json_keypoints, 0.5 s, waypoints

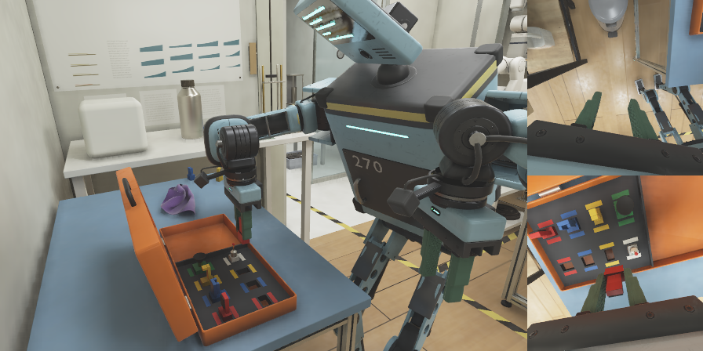R 486 -102 921, 0 0 -100, -21 -98 0, 29. L 421 302 998, 0 0 -100, -50 -87 0, 44. Base. Camera 832 462 1293, -55 -76 -34, -80 59 -3
{"right": {"points": [486.1, -101.5, 1041.3, 491.2, -78.0, 921.2, 480.8, -125.7, 921.4]}, "left": {"points": [420.9, 301.7, 1118.4, 405.2, 274.2, 998.3, 437.2, 329.6, 998.5]}, "base": [0.0, 0.0, 0.000]}

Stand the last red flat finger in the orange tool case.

{"right": {"points": [516.0, 11.8, 1026.4, 521.8, 31.8, 906.5, 511.5, -7.7, 906.4]}, "left": {"points": [421.9, 301.1, 1118.2, 405.4, 273.8, 998.2, 437.5, 329.4, 998.3]}, "base": [-0.6, -0.2, 0.000]}
